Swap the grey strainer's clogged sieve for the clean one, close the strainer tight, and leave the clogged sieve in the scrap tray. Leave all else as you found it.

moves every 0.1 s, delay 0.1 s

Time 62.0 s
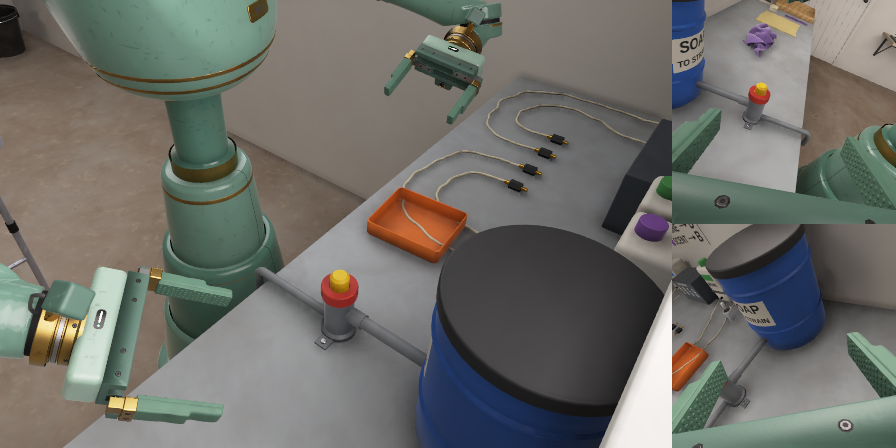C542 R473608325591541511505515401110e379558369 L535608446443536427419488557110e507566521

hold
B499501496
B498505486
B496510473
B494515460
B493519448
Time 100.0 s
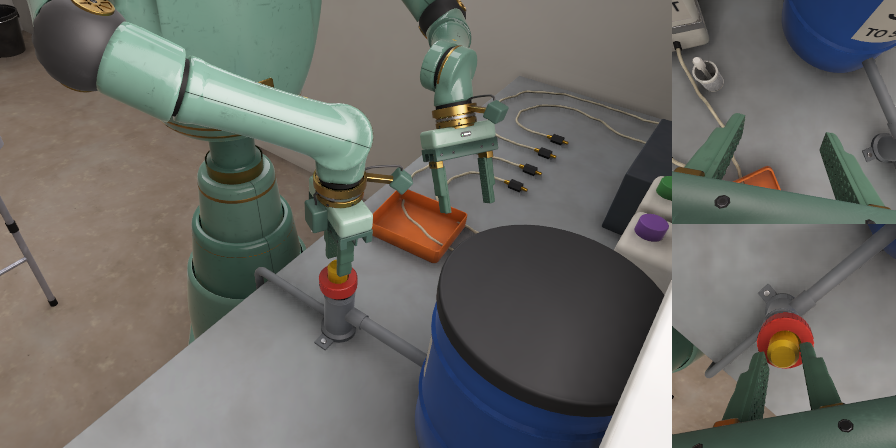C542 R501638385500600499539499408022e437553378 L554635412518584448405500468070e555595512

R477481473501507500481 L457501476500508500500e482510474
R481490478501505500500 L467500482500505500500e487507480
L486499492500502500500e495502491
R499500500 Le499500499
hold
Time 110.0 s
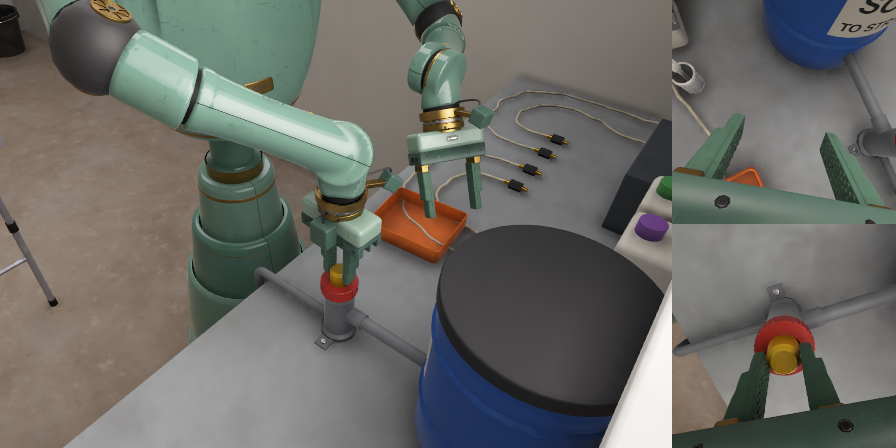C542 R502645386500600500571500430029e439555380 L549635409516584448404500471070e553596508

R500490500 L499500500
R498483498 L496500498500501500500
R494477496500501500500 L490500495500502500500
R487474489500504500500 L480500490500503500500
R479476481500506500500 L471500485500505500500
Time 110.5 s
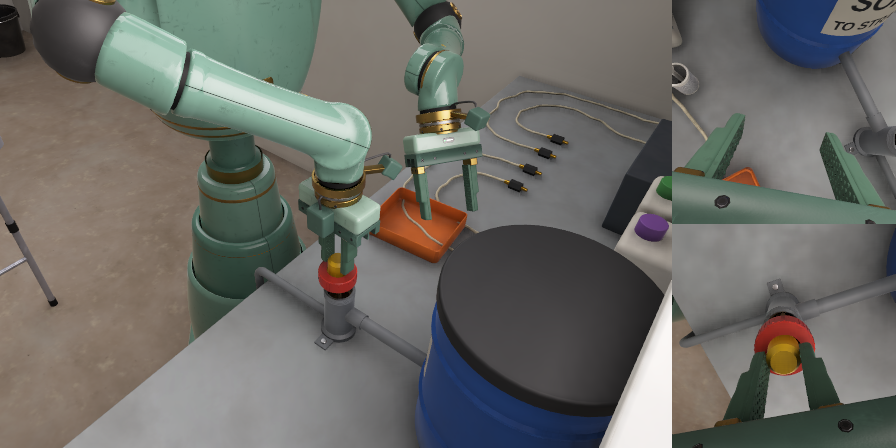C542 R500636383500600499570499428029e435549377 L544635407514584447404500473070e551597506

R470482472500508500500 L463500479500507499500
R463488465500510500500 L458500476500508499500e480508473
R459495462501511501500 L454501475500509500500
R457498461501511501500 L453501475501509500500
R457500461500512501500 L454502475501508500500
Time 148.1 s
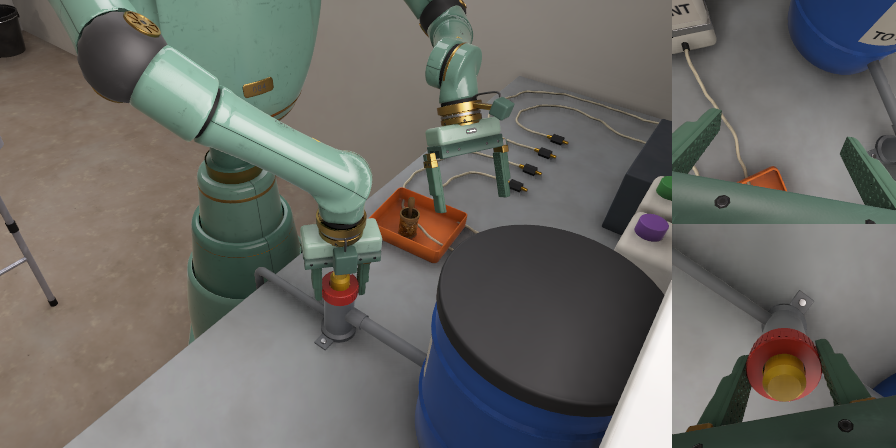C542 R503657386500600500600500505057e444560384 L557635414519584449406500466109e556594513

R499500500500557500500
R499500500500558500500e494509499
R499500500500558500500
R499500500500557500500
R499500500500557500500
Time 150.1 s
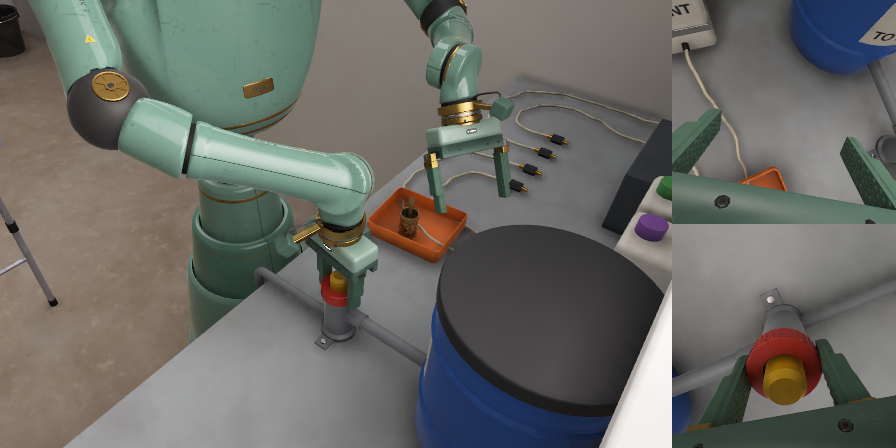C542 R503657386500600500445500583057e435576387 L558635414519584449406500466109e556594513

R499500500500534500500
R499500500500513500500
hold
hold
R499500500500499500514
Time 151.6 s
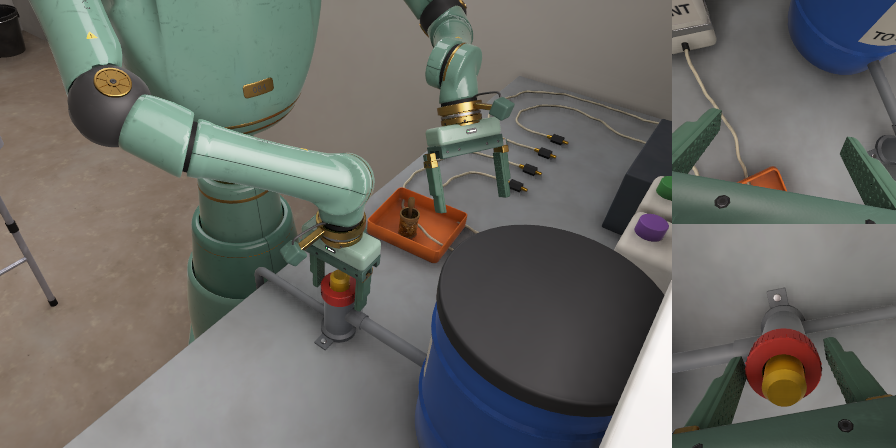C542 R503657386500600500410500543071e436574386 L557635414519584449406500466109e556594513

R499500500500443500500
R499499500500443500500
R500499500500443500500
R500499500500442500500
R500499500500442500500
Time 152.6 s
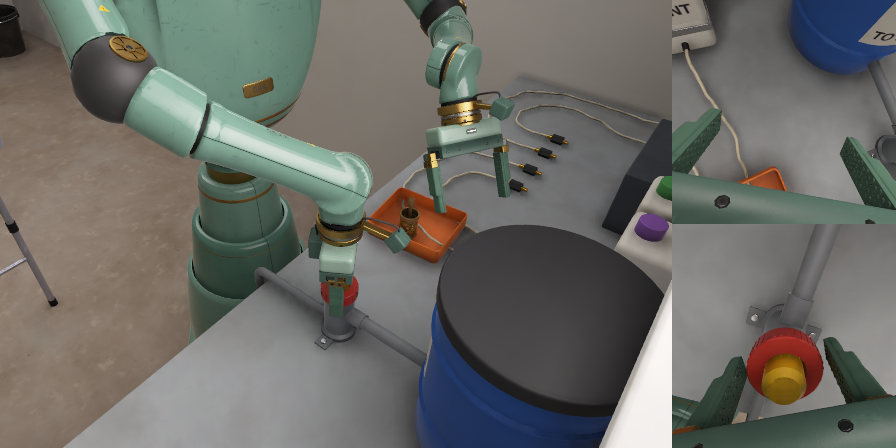C542 R503657386500600499496499400071e440566384 L557635414519584449406500466109e556594513

R499499500500442500500
R500499500500442500500
R500500500500443501500
R500499500500443500500
R500499501500443500500
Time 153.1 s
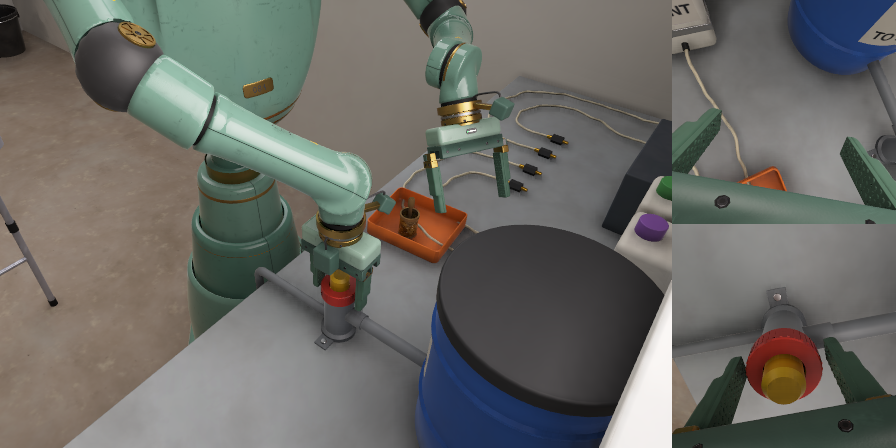C542 R503657386500600499590499456071e443562384 L557635414519584449406500466109e556594513

R499500500500443500500
R500500500500443501500
R500499500500443501500
R500499501500443500500
R499500501500446500500
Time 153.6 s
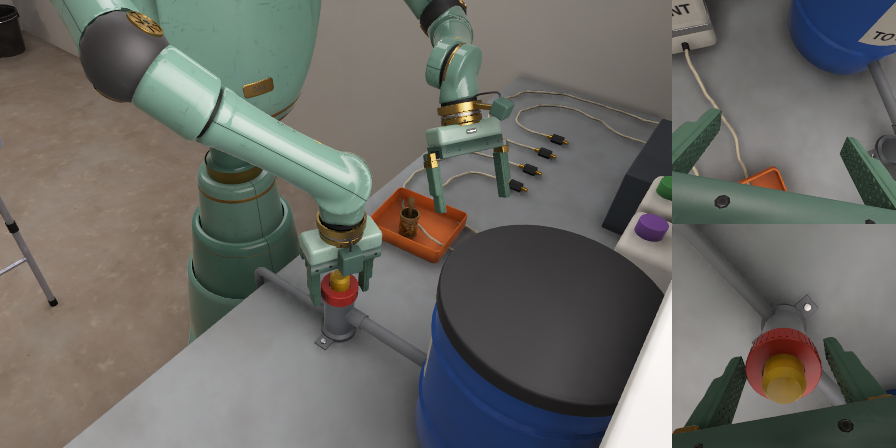C542 R503657386500600499589500546071e444560384 L557635414519584449406500466109e556594513

R499500500500465500500
hold
R500499500
R500499500500500500476
hold
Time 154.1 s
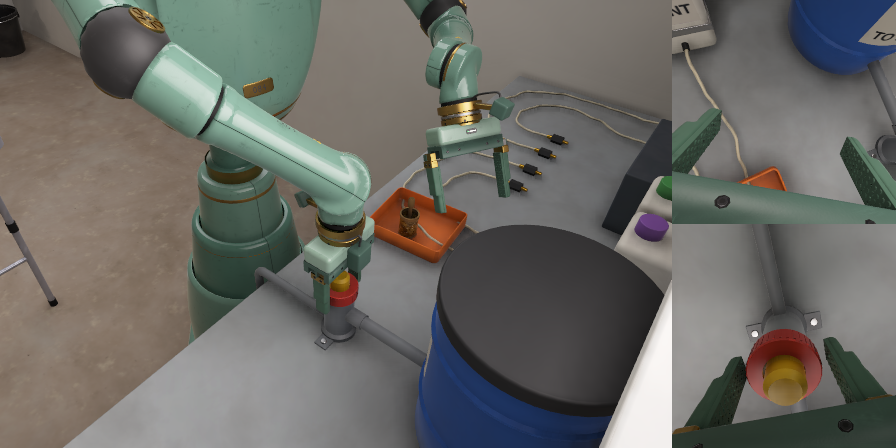C542 R503657386500600500562500578071e445559384 L557635414519584449406500466109e556594513

hold
hold
R500500500500504500500
R500500500500524500500
R500500500500545500500
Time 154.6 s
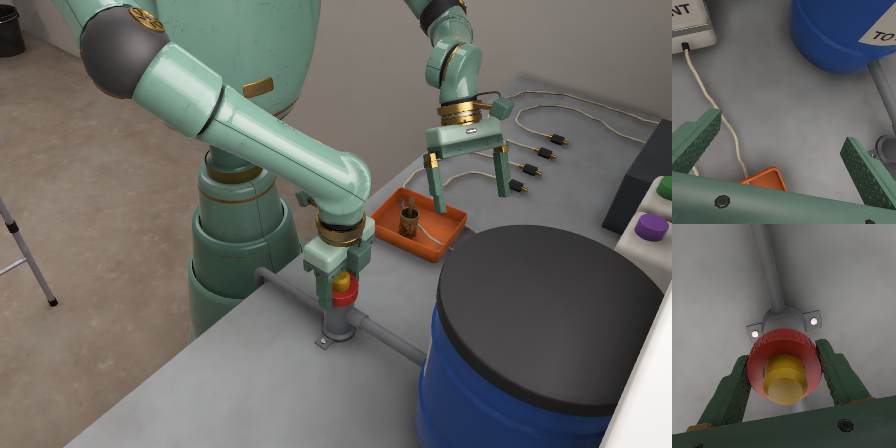C542 R503657386500600500572500569057e445559384 L557635414519584449406500466109e556594513

R500500500500555500500
R500500500500557500500
R500500500500557500500
R500500500500557500500
R499500500500558500500
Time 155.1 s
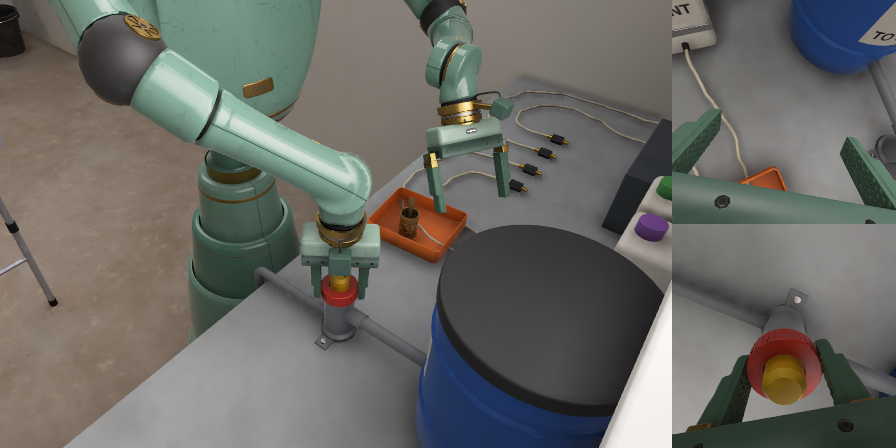C542 R503657386500600500599500485057e444561384 L557635414519584449406500466109e556594513

R499500500500558500500
R499500500500557500500
R499500500500557500500
R499500500500558500500e493509500
R499500500500558500500
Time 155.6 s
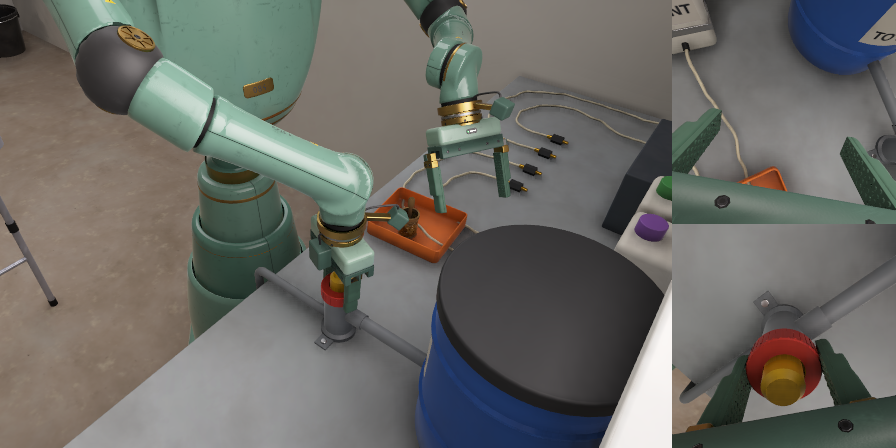C542 R503657386500600500536500407057e442563384 L558635414519584449406500466109e556594513

R499500500500557499500
R499500500500557500500
R499500501500557500500
R499500501500558500500
R499500501500558500500
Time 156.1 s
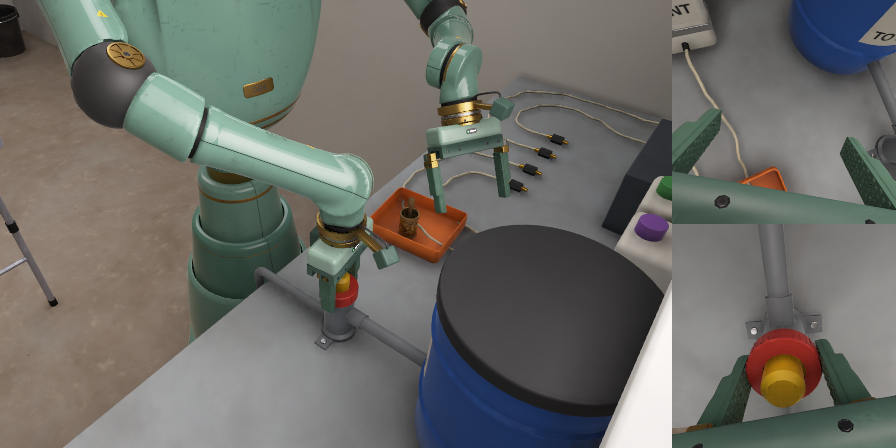C542 R503658385500600500438500422057e439568384 L558635414519584449406500466109e556594513

R499500501500558500500
R499500501500557500500
R499500501500557500500
R499500501500557500500
R499500501500557500500
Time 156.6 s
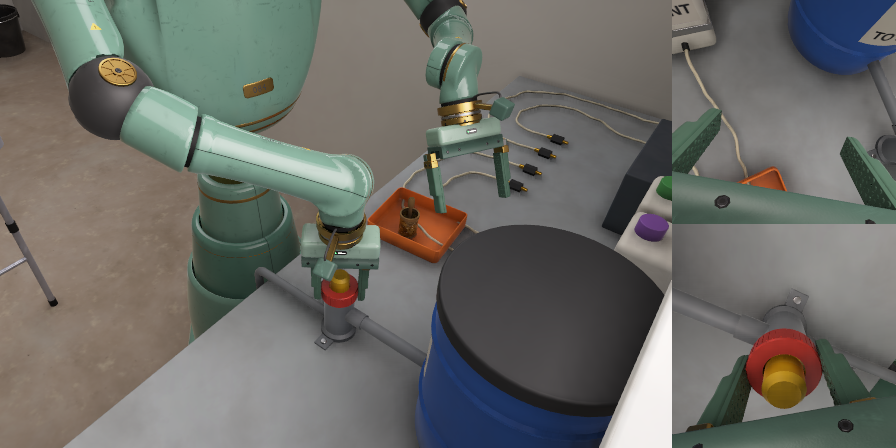C542 R503658385500600500401500515057e437572385 L557635414519584449406500466109e556594513

R499500501500553500500
R499500501500549500500
R499500501500546500500
R500500501500540500500
R499500500500534500500
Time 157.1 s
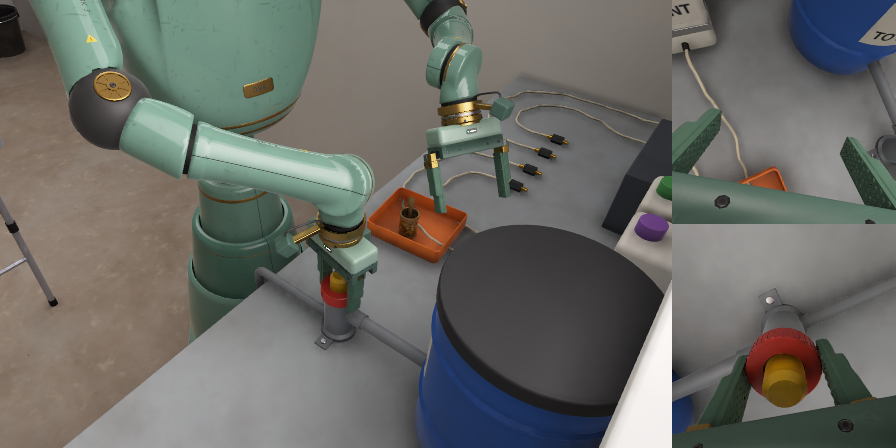C542 R503658385500600500444500583058e435577387 L558635414519584449406500466109e556594513

R499500501500528500500
R499500500500518500500
hold
hold
R500500501500503500523
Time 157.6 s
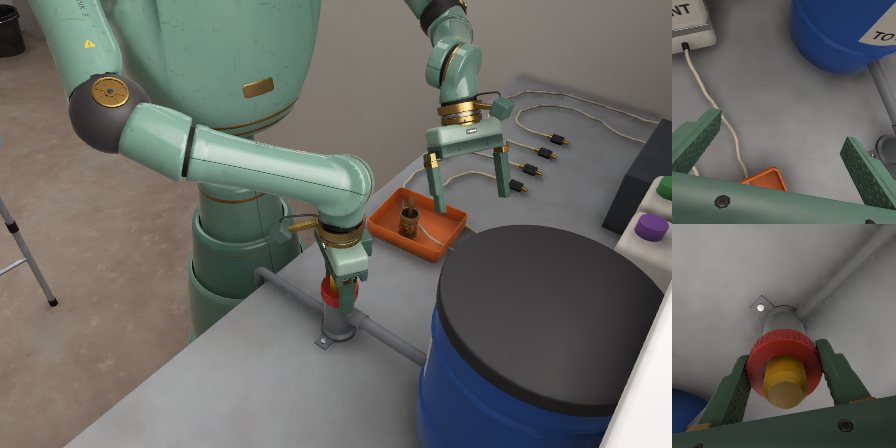C542 R503658385500600500470500596057e434578388 L557635414519584449406500466109e556594513

hold
R500499500
R500499500
R500499500500500500530
R500495501
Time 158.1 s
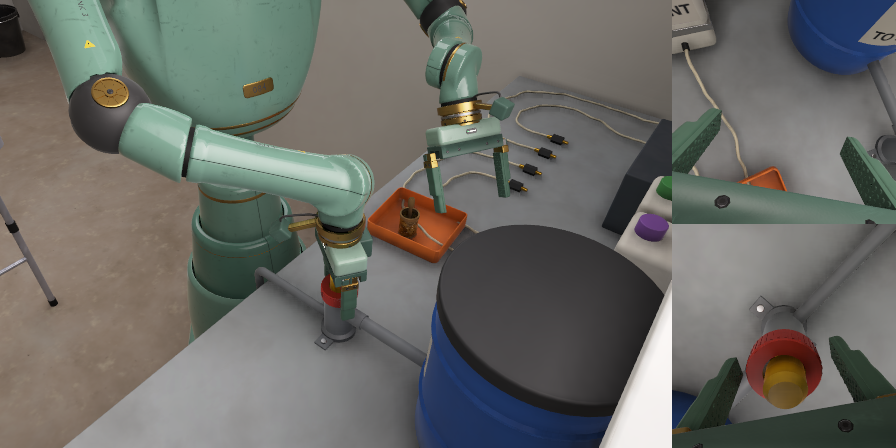C542 R503658386500600500473500596095e434579388 L557635414519584449406500466109e556594513

R500490500
R499481500
R498473500
R494467499500497500500
R488464498500494500500
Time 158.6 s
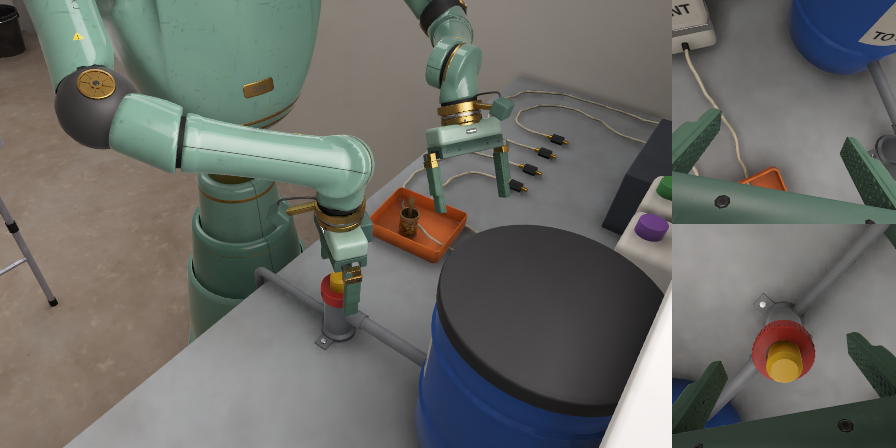C542 R502649386500600500472500596110e432575385 L557635414519584449406500466109e556594513

R479465496500491500500
R472468496500488501500
R470473496501486501500
R472478496501487501500
R479485497500490500500
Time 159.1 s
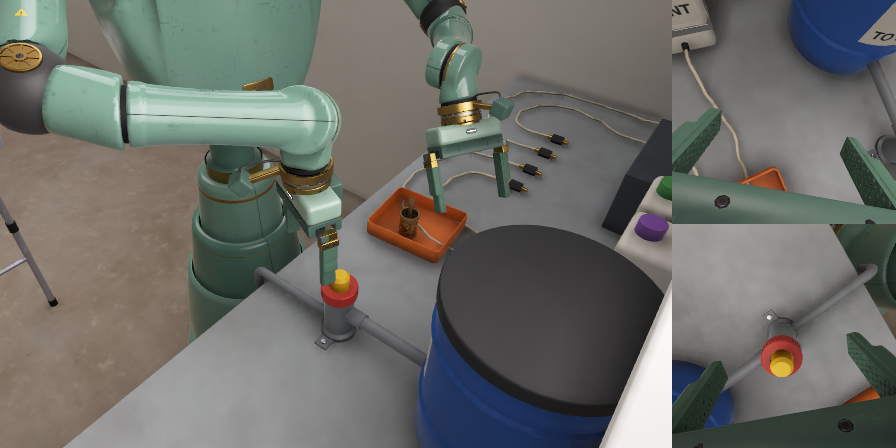C542 R490632384501600500454501589110e421565376 L557635414519584449406500466109e556594513

R486491498500494500500
hold
R498498500501499501500
hold
hold
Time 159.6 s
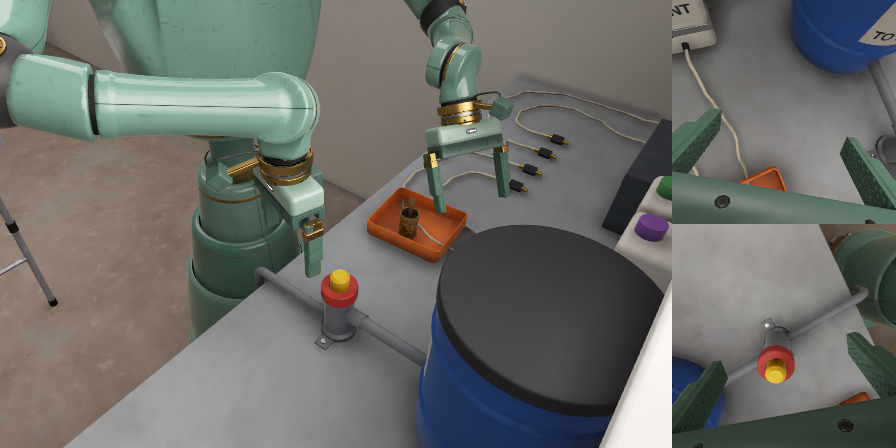C542 R485629383500600500447500585110e414561373 L557635414519584449406500466109e556594513

hold
hold
hold
hold
hold
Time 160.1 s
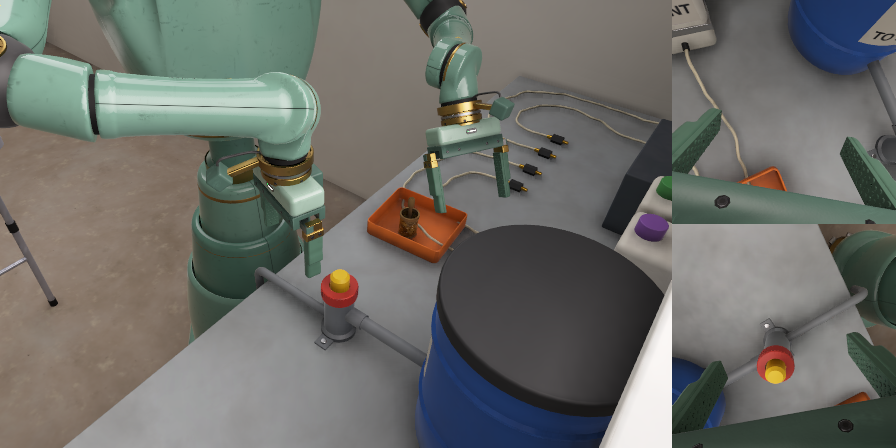C542 R485629383500600500447500585110e414561373 L557635414519584449406500466109e556594513

hold
hold
hold
hold
hold
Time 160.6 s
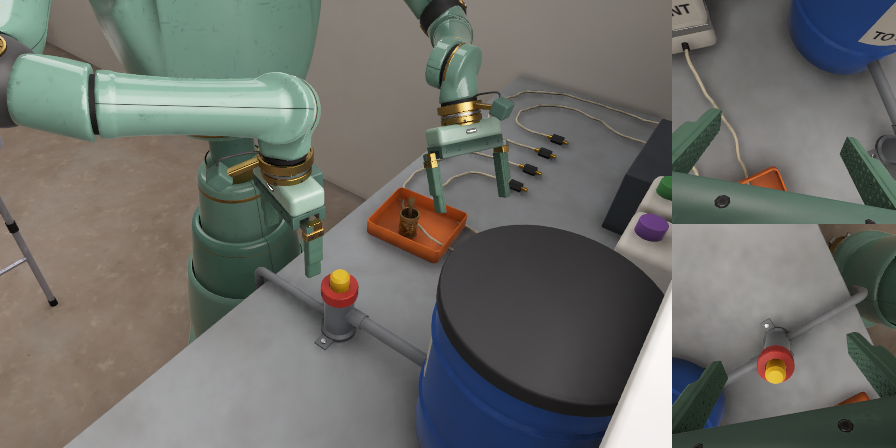C542 R485629383500600500447500585110e414561373 L557635414519584449406500466109e556594513

done
